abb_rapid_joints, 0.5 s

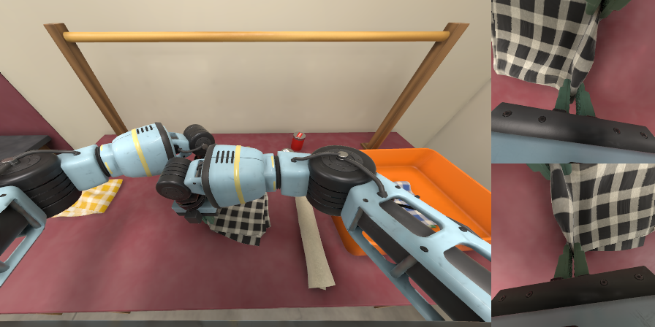R joints 109 -11 -98 76 81 -91 94, 431 112 838, 5 -16 -99, -9 -98 15, 5. L joints 107 26 -91 83 -90 79 50, 542 96 840, -8 -16 -98, 10 98 -16, 11. Torso joints 405. Base. Head 0 45. Camera 196 0 1313, 71 0 -70, 0 -100 0
T_ROB_R: MoveAbsJ [108.9,-11.2,-97.8,76.0,80.9,-90.9,93.5], vmax, fine, tool0;
T_ROB_R: g_MoveTo 5.4;
T_ROB_L: MoveAbsJ [106.7,26.0,-90.9,83.5,-89.7,78.6,50.4], vmax, fine, tool0;
T_ROB_L: g_MoveTo 10.9;
Set_torso [405.3];
Set_base [0.0,0.0,0.0];
Set_head [0.1,44.8];

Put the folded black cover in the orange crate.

T_ROB_R: MoveAbsJ [111.6,-7.2,-93.6,82.2,82.9,-92.6,94.5], vmax, fine, tool0;
T_ROB_R: g_MoveTo 5.1;
T_ROB_L: MoveAbsJ [110.7,24.4,-89.9,84.3,-88.5,83.3,53.8], vmax, fine, tool0;
T_ROB_L: g_MoveTo 5.9;
